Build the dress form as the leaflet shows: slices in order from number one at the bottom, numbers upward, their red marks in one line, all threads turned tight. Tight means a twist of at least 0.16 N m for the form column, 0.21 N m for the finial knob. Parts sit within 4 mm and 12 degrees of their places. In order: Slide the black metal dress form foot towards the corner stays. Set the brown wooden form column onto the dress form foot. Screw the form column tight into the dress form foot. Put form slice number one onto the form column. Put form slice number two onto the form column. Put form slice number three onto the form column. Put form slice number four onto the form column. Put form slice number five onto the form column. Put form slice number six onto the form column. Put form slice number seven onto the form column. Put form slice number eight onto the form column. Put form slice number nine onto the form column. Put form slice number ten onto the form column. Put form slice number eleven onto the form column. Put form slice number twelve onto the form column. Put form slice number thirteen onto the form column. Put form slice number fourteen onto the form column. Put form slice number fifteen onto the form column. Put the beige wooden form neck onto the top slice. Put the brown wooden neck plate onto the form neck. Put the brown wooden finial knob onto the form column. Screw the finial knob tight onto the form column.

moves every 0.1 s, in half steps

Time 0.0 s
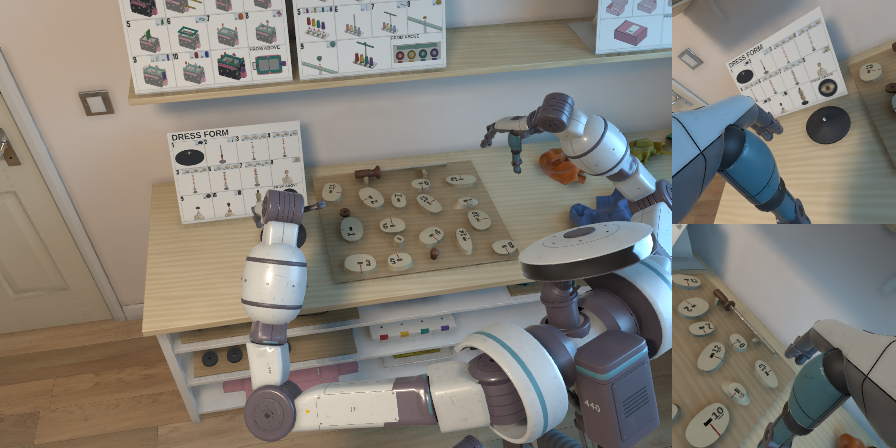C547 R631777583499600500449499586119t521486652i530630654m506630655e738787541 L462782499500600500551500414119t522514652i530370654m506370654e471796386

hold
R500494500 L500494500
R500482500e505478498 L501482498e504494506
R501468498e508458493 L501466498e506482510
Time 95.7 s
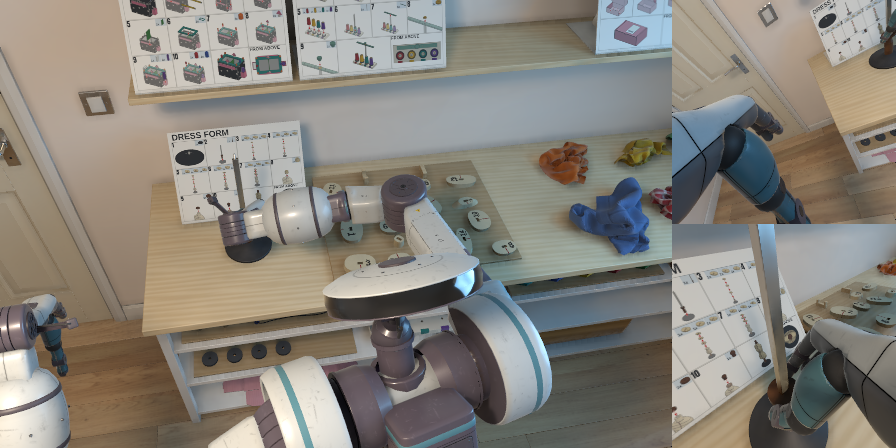C547 R434811543461582542574500568026t520525653i523587655m509556578e547750502 L355763409500600500538500407119t522514652i530370654m506370654e384791310

R499500496500514500500
R497500497500518500500e468500489
R497500497500520500500
R499500497500520500500
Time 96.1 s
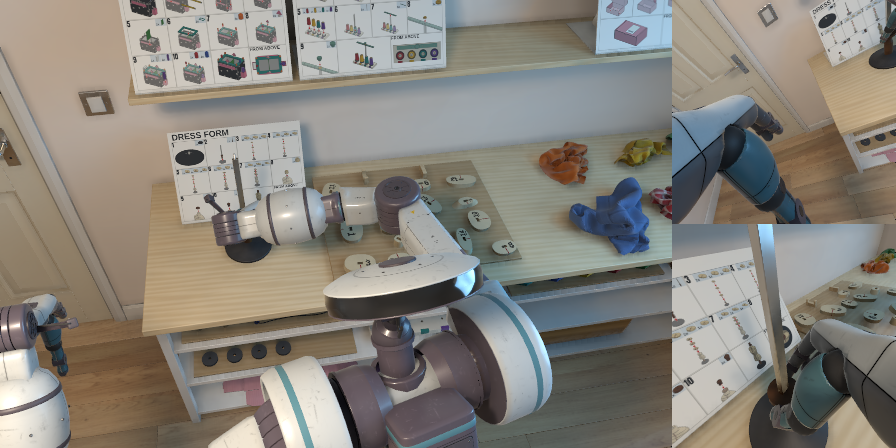C547 R434810542465582546580500560026t518526653i523587655m509556578e542751500 L355763409500600500538500407119t522514652i530370654m506370654e384791310

R499502497501516498500
R499502497501510498500t509523495
hold
hold
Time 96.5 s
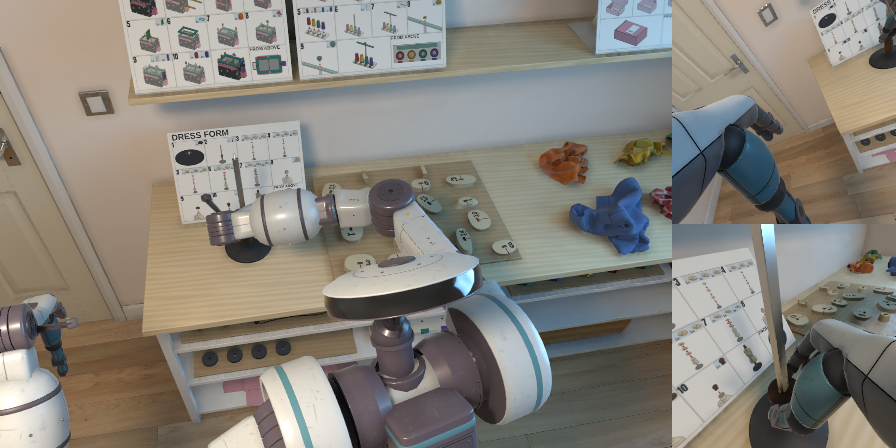C547 R434811543469582548584500554026t521526653i523587655m509556578e539752499 L355763409500600500538500407119t522514652i530370654m506370654e384791310

R501500496500500500500t505517497i502482496
R501500496500498500500t501506499i500494499
R501500498500498500500t499500500i500501500
R501500498498496499500t499499500
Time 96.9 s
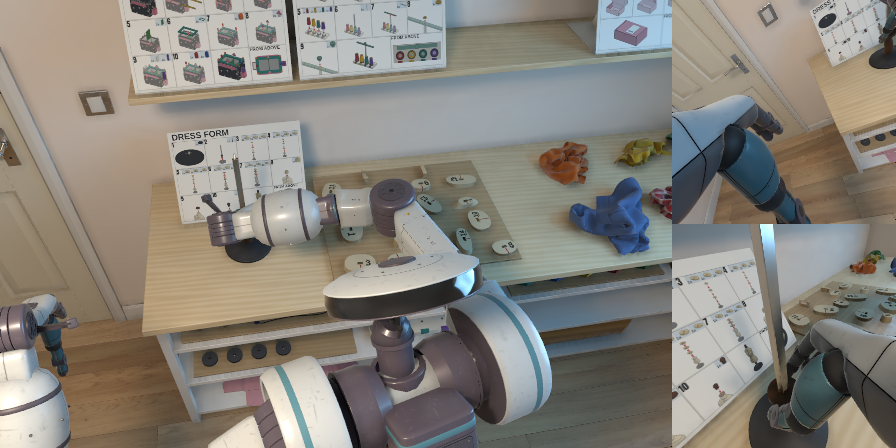C547 R434811542468582548583499556027t521525653i523588655m509556578e540751499 L355763409500600500538500407119t522514652i530370654m506370654e384791310

R501500498498490499500
R502500501499486502500t500499500i500500499
R504500501499486502500t500497500i500501500
R502500501500484500500t500493500i499507500m500499504
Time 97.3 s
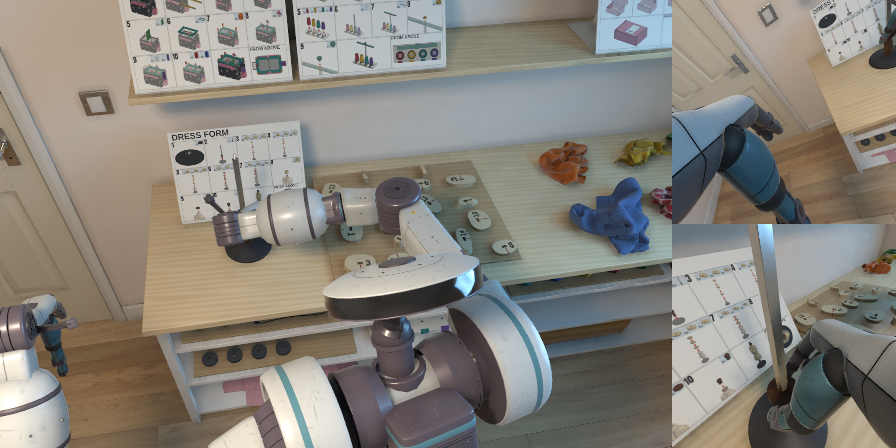C547 R434811542465582545579500562030t521523653i523590655m509556578e544751501 L355763409500600500538500407119t522514652i530370654m506370654e384791310

R501500503500470500500t500490500i498511500m500498508e545484515
R504500506500458500500t501494500i499508500m500499510
R507498504499468502500m500499509
R504500501t500501500i500501500m500500506
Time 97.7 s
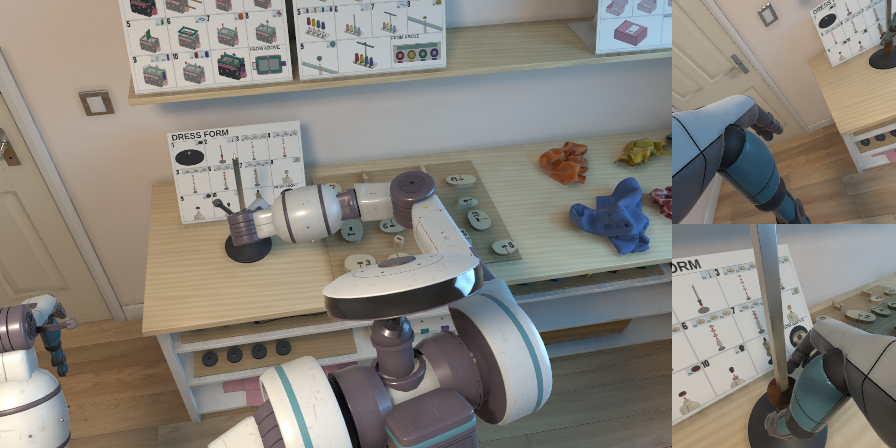C547 R435811543455582536562500578042t521515653i522600655m509554589e554749504 L355763409500600500538500407119t522514652i530370654m506370654e385791310

Rm500500504
hold
Rt500499500i500502500
R502502501t500495500i500505500
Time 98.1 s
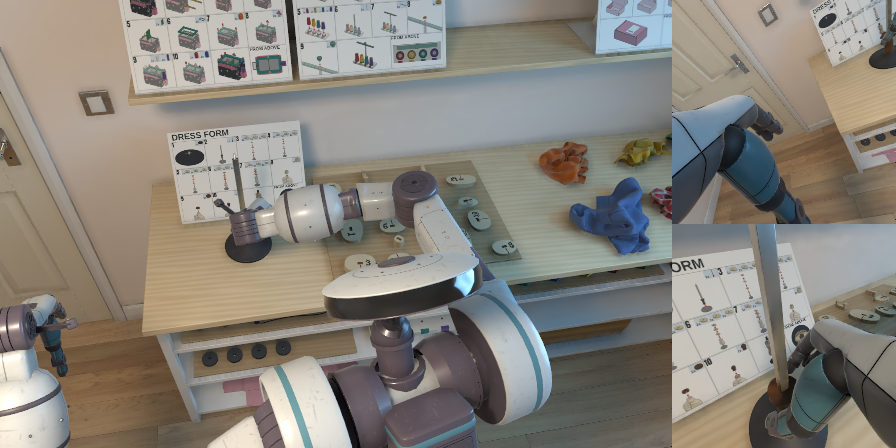C547 R434811542454582535561500579042t521516653i522601655m509554592e554749504 L355763409500600500538500407119t522514652i530370654m506370654e385791310

Rt500491500i500508500
R502500501t500489500i500510500
R503494497t501489500i500511500
R521476482t501492500e519482506
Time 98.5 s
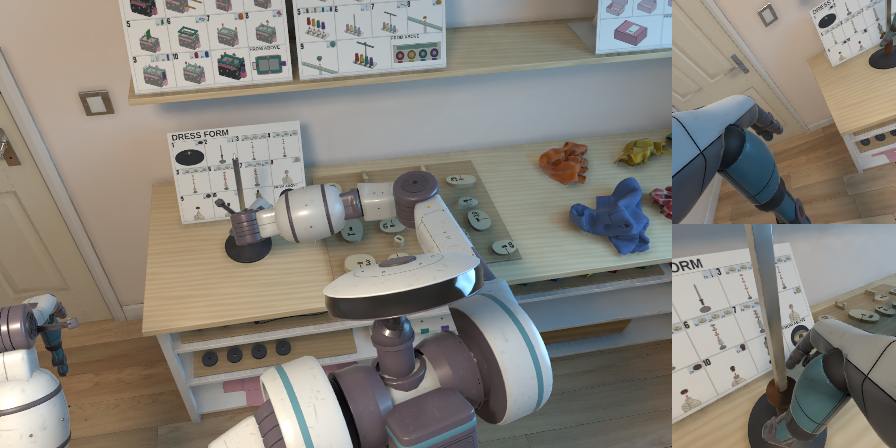C547 R435810542454582535561500579059t521504653i522612655m509554593e555749504 L355763409500600500538500407119t522514652i530370654m506370654e385791310

R545460467499502497500t500495500e539474511
R571456452497508495500e549474512
R587468447494516494500e549480510
R601486471492522491500e554488510
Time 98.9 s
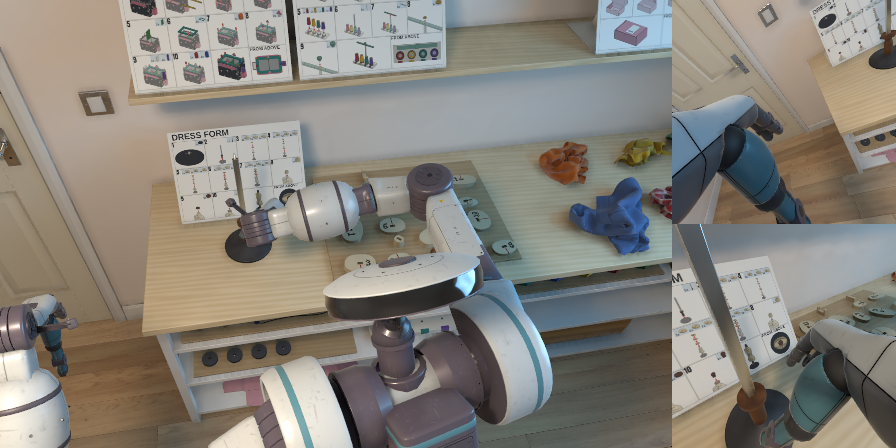C547 R448803533458583536566500575066t521499653i522616655m509554593e564744506 L355763409500600500538500407119t522514652i530370654m506370654e385791310

R610502499491528490500e561500508
R618518521487532487500e561508506
R618522531487532487500e562508504
R619528536485534489500e563512502
